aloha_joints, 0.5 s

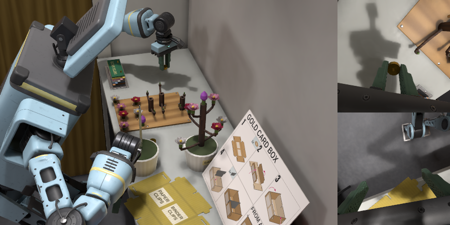R joints 92 74 -57 144 100 -103 70, 289 -296 79, -20 0 -98, 0 100 0, 110. L joints 101 71 -57 104 86 -103 160, 480 430 110, 1 0 -100, -77 -63 -1, 23. Torso joints 327. Base. Camera 389 -1347 1183, 5 80 -60, 100 -6 0
[1.763, 1.238, -0.993, 1.821, 1.502, -1.805, 2.795, 0.21, 1.614, 1.291, -0.988, 2.508, 1.742, -1.800, 1.214, 1.00, 0.327, 0.000, 0.000, 0.000]

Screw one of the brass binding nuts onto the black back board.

[1.632, 1.651, -0.974, 2.027, 1.640, -1.632, 2.916, 0.14, 1.614, 1.291, -0.988, 2.508, 1.742, -1.801, 1.214, 1.00, 0.327, 0.000, 0.000, 0.000]
